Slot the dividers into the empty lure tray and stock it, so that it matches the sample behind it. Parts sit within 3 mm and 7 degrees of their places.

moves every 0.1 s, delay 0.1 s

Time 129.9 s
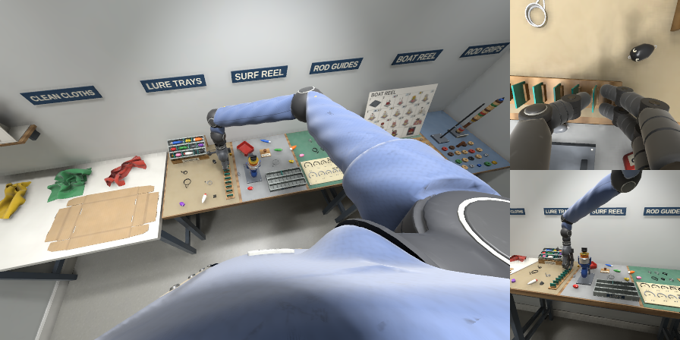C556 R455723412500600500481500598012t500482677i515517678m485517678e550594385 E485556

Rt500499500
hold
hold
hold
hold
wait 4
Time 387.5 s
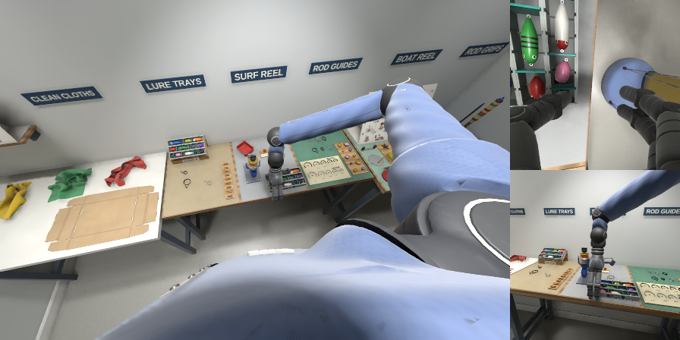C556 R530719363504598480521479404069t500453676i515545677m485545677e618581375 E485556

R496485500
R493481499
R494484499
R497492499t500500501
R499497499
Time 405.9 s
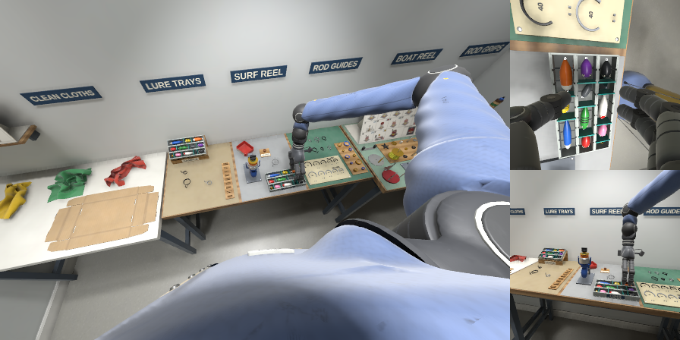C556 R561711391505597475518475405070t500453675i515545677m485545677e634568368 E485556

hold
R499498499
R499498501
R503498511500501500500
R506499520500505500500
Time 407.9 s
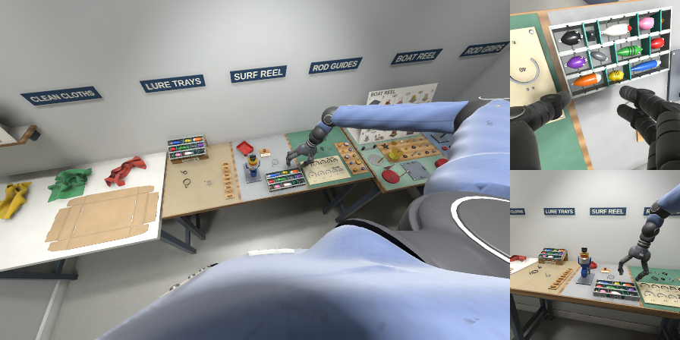C556 R566711408476597503405476519070t500453675i515545677m485545677e660576343 E485556

R501499504501539500500e504503494
R500498504501538500500e502504496
R500499504501538499500
R500499505500539499500
R500499506500538499500
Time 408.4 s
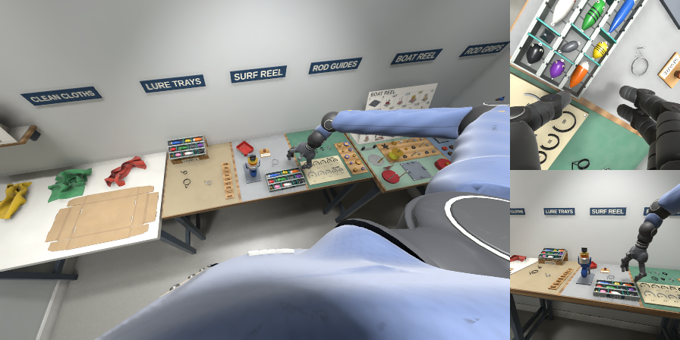C556 R567712411485597519442476578070t500453675i515545677m485545677e660579342 E485556

R502499508501531499500
R502498509501522499500
R501498506500512499500e495501506
R500498503e497499504
Re500499501
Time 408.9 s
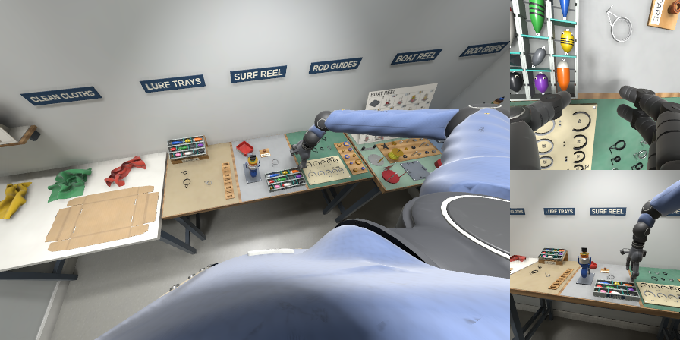C556 R568712415495597523479476595070t500453675i515545677m485545677e657581345 E485556

hold
hold
hold
R499499498501500500500
R499500496502500501500
R499501496502500501500
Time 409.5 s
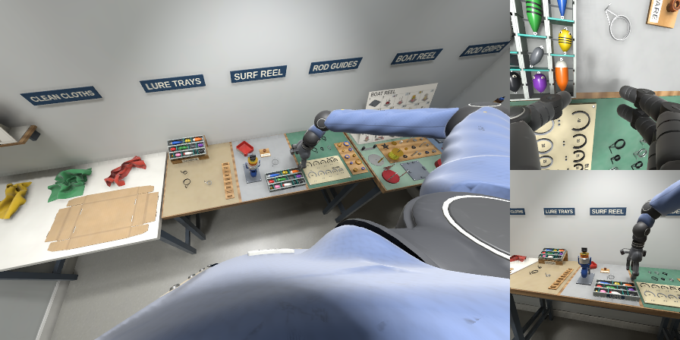C556 R569712415495597525479475595070t500453675i515545677m485545677e658581344 E485556

R498500496502500500500
R498500496502499500500
R498500496502499501500
R499500496502500501500
R498500496502500500500
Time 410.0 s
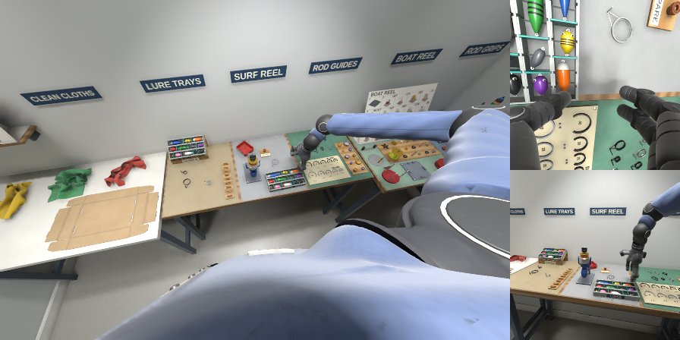C556 R568713414494596528479471593070t500453675i515545677m485545677e659581343 E485556

R498501496503500500500
R498501496
R499500496502500501500
R499500497502500501500
R500504497
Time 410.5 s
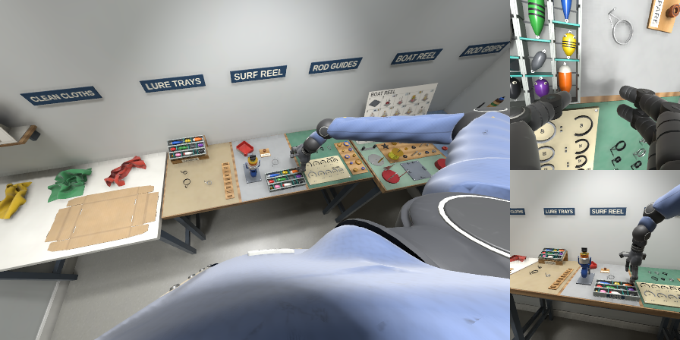C556 R568714413493595532479468592070t500453675i515545677m485545677e660582341 E485556

R499508498
R499507499
R499504499
hold
R499499499
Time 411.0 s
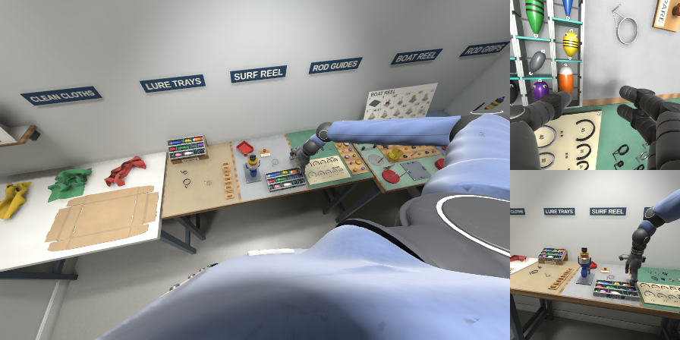C556 R568717412493595532479468592070t500453675i515545677m485545677e660584341 E485556

hold
R499499500
R499500500
R499500500
R499499500
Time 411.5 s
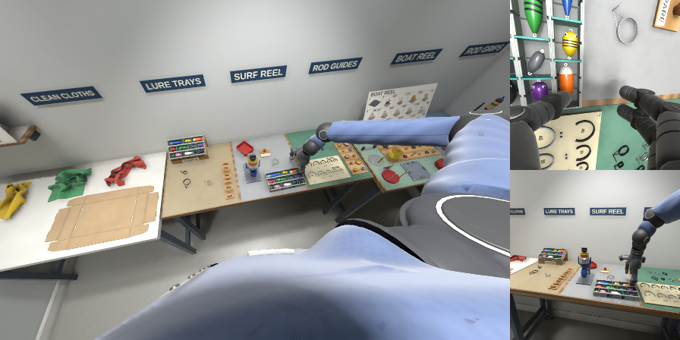C556 R568718413493595532479467592070t500453675i515545677m485545677e659584341 E485556

hold
R499495498
R500491498
R502484502
R504479506
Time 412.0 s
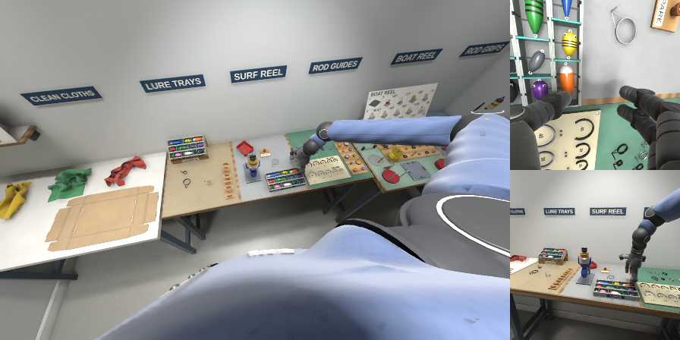C556 R568715413493594532479467592070t500453675i515545677m485545677e660583341 E485556

R503483505
R501492501
R500497500
hold
R499498499
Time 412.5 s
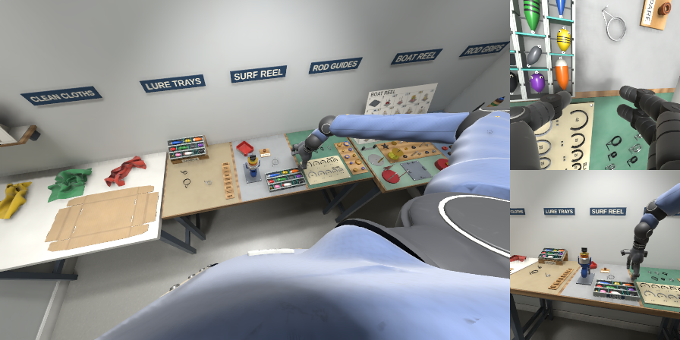C556 R569710415493595532479467592070t500453675i515545677m485545677e661581340 E485556

Re500497501
hold
hold
R494500491
R487500483499500500500
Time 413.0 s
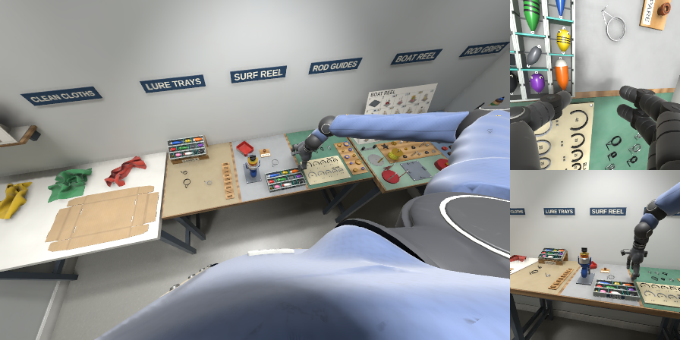C556 R568711414493595532479467592070t500453675i515545677m485545677e661581341 E485556

R483500479496500499500
R483500480493500498500
R486500483493500498500
R488500486495501499500
R493499490
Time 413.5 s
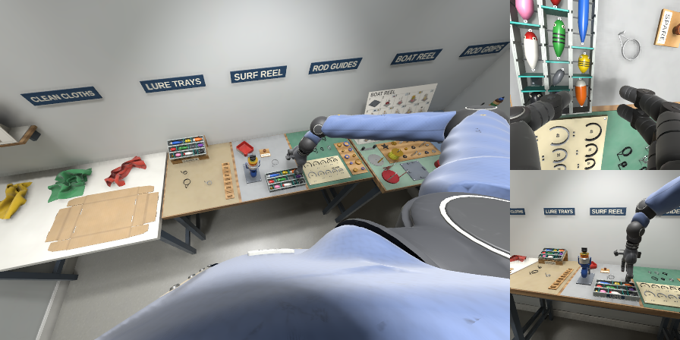C556 R561712404495597523479476595070t500453675i515545677m485545677e656583345 E485556

R496499494499500499500
hold
hold
hold
R501501497500510500500
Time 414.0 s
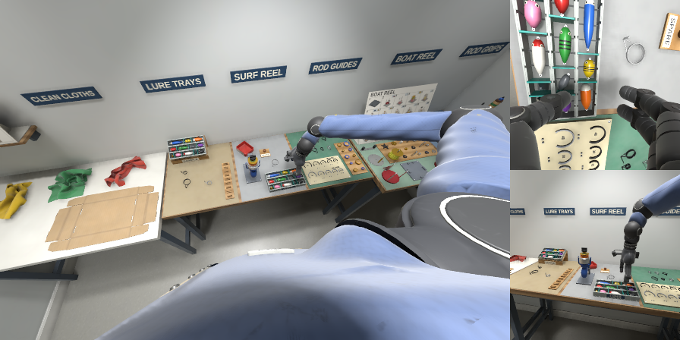C556 R560712403496597522479477595070t500453675i515545677m485545677e655584346 E485556

R503503495501520500500e497504502
R503505494501523500500e495505504
R504504495500523500500e494506504
R504504495500523500500e493508504
R503505496500522500500e492507505
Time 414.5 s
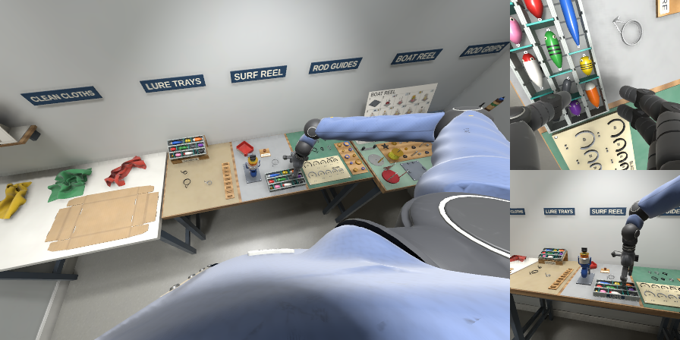C556 R562715401504597523519477595070t500453675i515545677m485545677e652587348 E485556

R501507497500514499500e494509503
R501508498e496507501
R500507498e500504499
R499504499e500503499
R498504500e500502500
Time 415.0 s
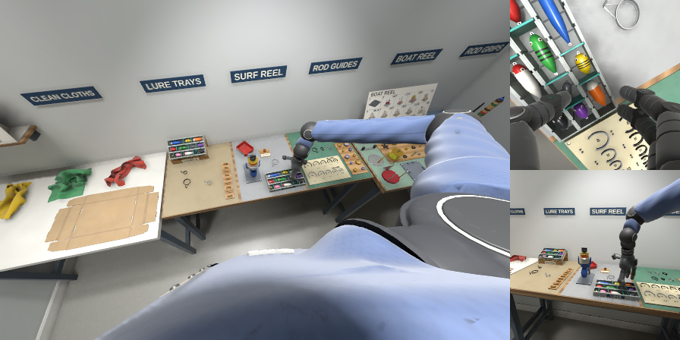C556 R563719400507597522531477592070t500453675i515545677m485545677e650590349 E485556

R498503501500499500500
R496501501500494500500
R494499500501488500500
R493499500501485500500
R493499500500485500500
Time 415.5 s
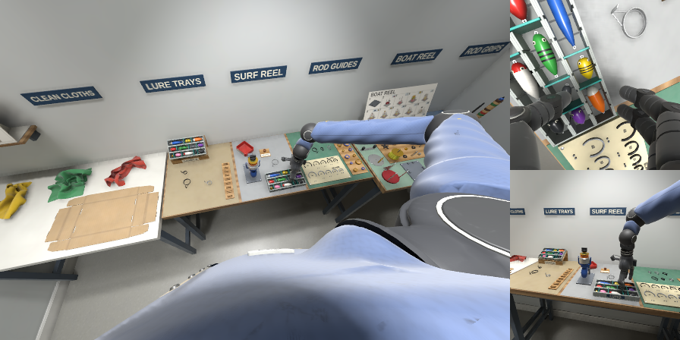C556 R561720401504597523516477596070t500453675i515545677m485545677e650590349 E485556

R493499500500485500500
R493499500501486501500
R493499499501486501500
R493499499501485500500e503496499
R493499499501485500500e502495500
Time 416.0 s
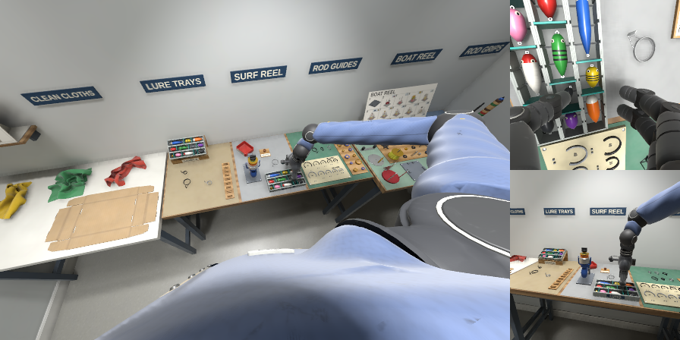C556 R557720401498597523489477597071t500452675i515545677m485545677e651589349 E485556

R493499498500487500500
R495499498500492501500
R498498499t500502499
R500495498
R501491498501500500500
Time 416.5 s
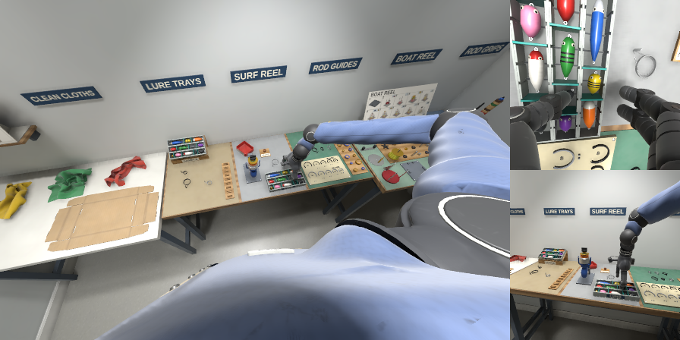C556 R555720401494597522477477594069t500454675i515545677m485545677e652587348 E485556

R507482501
R511476504t500499501
R509481504
R505490501
hold
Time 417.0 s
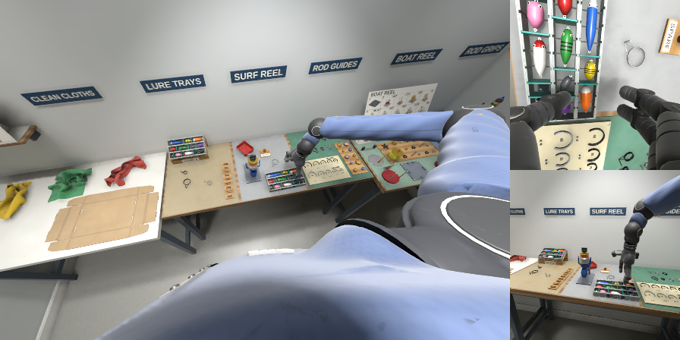C556 R559712403494597523476476594070t500453675i515545677m485545677e656583346 E485556

hold
hold
R499498487500499500500t500491501i500509501m500509501
R499498475500495500500t500483501i500517501m500517501
R500498477501482500500t500477501i500524501m500524501e512494488
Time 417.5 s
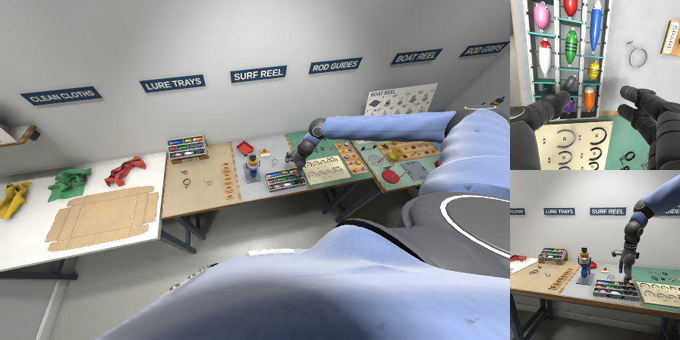C556 R559712397493597523473476594084t500446676i515552678m485552678e658583344 E485556

R501498484501468500500t500475500i500525500m500527500e514490487
R501499488501462500500t500473500i500522501m500525501e514490487
R501499489501461500500t500477500i500518501m500518501e512492488
R500498489501461501500t500487500m500510500e510492490
R500498489502462500500t500495500i500509499m500507499e508492493
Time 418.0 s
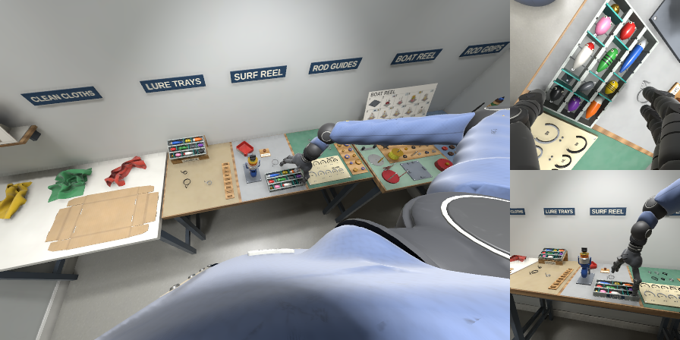C556 R559712391481597516421475556152t500409677i515585679m485586679e664578338 E485556

R500498488502462500500t500499500
R499498488501462500500
R499498489501461499500m500501500
R499499489502461498500
R499499490502462498500e493497510
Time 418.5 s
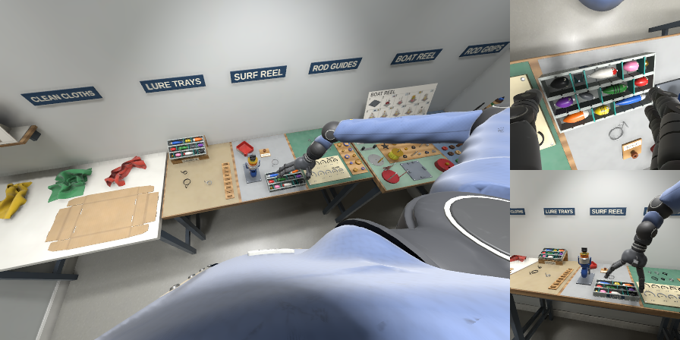C556 R559712385476597503404476487152t500408677i515590678m485591678e664576339 E485556

R499498489501462498500e491495513
R499498488501462498500
R499498488501462498500
R498498489502461498500
R498498489502462497500
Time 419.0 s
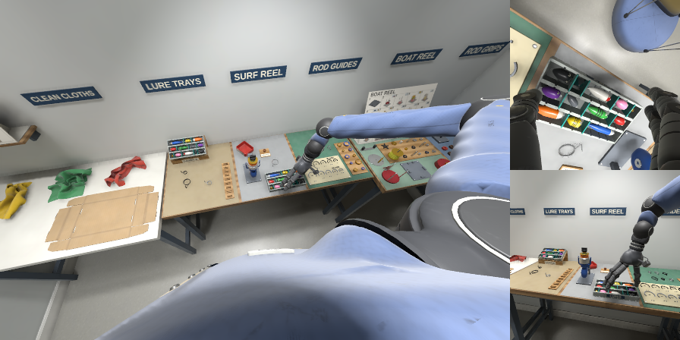C556 R559711379482598490437481425152t500408677i515590678m485590678e658575346 E485556

R499499488502462496500e484498518
R498498488502462496500e483496519
R498498488502462496500e483497518
R498498487502463496500e484499516
R498498486501470497500e487500512
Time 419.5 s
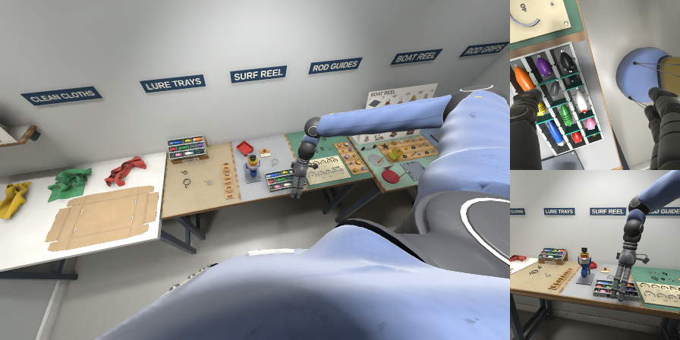C556 R559711372498599487501487401152t500408677i515590678m485590678e650574355 E485556

R499498486501478498500
R499499489501489498500
R499499494500497499500
R499499497
hold
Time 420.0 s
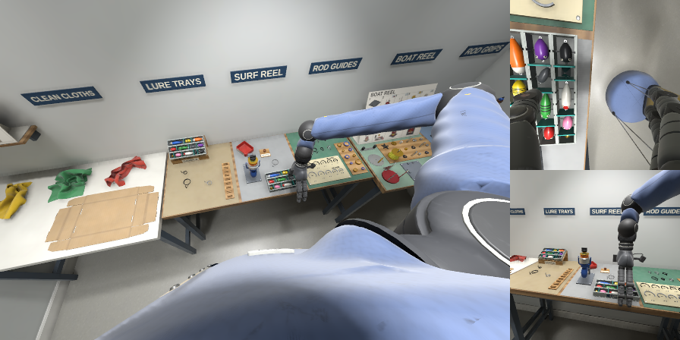C556 R559711368503599488521487403152t500408677i515590678m485590678e648574357 E485556

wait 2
R501500499
R504502499
R505503500501500500500
R505503500
R505503499
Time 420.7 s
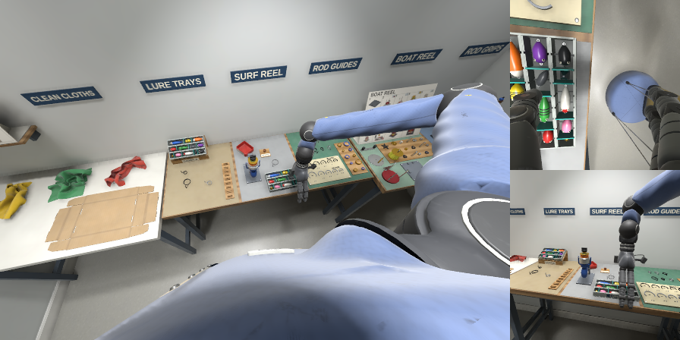C556 R561713368502599488521488403152t500408677i515590678m485590678e649574355 E485556

R504502499
R504502500
R505503500501500500500
R505503499
R505503499
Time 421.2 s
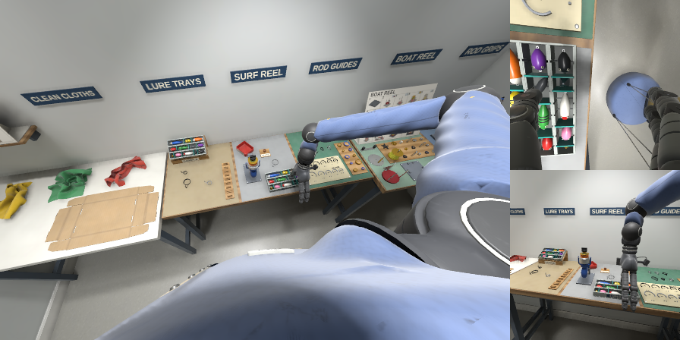C556 R564715369503599489521489403152t500408677i515590678m485590678e651575354 E485556

R504503499
R504503499501500499500
R502506499
R500508499
R499507499
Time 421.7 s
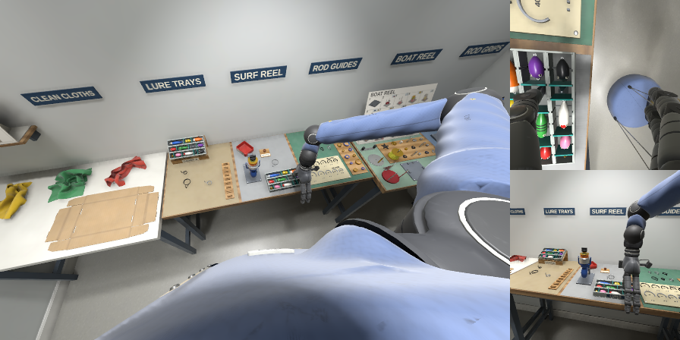C556 R566719369503599490521489403152t500408677i515590678m485590678e650576353 E485556

R499504499
R499501499
R498499499
R497499499
R496499498
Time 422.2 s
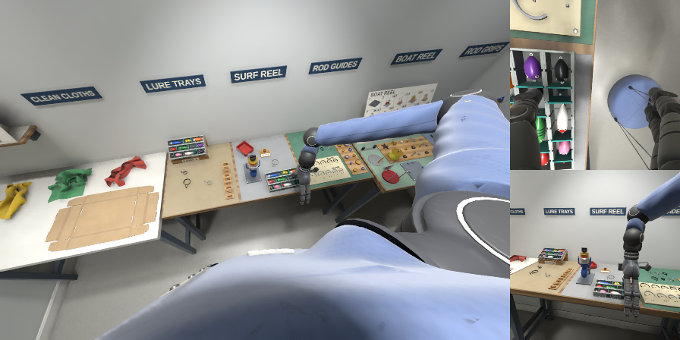C556 R566720369503599490521489403152t500408677i515590678m485590678e650577354 E485556

hold
R497499498t500500499
hold
R498498499
R499495499
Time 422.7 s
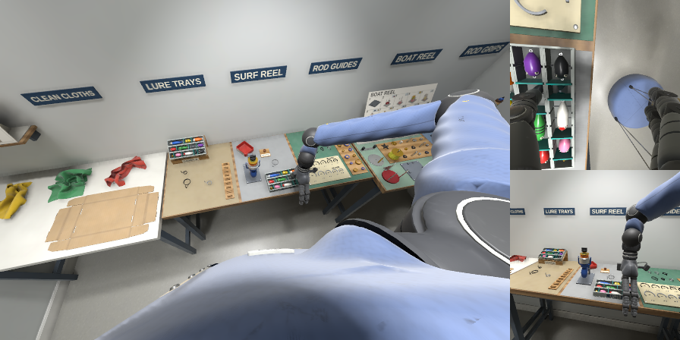C556 R565720369503599490521490403152t500408676i515590678m485590678e649578354 E485556

R498491499
R491483499t500500501
R484477498e495492507
R485481498e496491507
R492490499
